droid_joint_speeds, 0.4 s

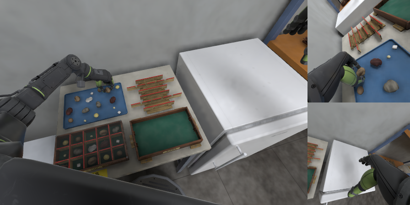R joints 94 58 -59 112 -105 98 -131, 471 -259 443, 0 0 -100, 100 0 0, 96, tips 15 -12 123, 21 106 124, 4 106 125, -13 107 122, -28 104 102. L joints 41 47 -44 59 94 -60 -66, 534 355 38, 0 1 -100, -55 83 1, 13, tips 15 -25 125, 15 -62 125, 6 -44 71, -10 -40 63, -21 -39 57. Torso joints 462. Base. Head 12 56. Camera 93 15 659, 54 11 -83, 20 -98 0

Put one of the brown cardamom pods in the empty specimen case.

[0.00, 0.00, 0.00, 0.00, 0.00, 0.00, 0.00, 0.00, 0.000, 0.000, 0.000, 0.000, 0.000, 0.000, 0.000, 0.000, 0.000, 0.000, 0.000, 0.000, 0.000, 0.000, 0.000, -0.07, 0.19, -0.07, 0.90, -0.33, 0.15, 0.94, 1.00, 0.000, 0.000, 0.000, 0.000, 0.000, 0.000, 0.000, 0.000, 0.000, 0.000, 0.000, 0.000, 0.000, 0.000, 0.000, 0.000, 0.000, 0.000, 0.000, 0.00, 0.00]
